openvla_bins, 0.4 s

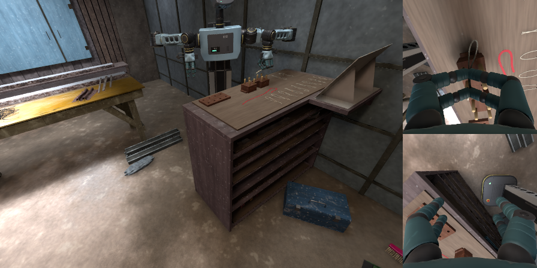R -67 -423 1275, 8 82 57, 4 -57 82, 89, tips 18 -53 131, 19 53 131, -19 53 131, -19 -53 131. L 449 -450 1297, 9 81 57, 34 52 -79, 0, tips 19 2 109, 19 -7 110, -19 -5 110, -19 5 110. Base. Camera 1403, -8 -82 -57

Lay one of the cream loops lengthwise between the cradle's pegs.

128 128 128 128 128 128 204 128 128 128 128 128 128 128 128 128 128 128 128 84 155 107 125 97 106 0 128 128 128 128 128 128 128 128 128 128 128 128 128 128 128
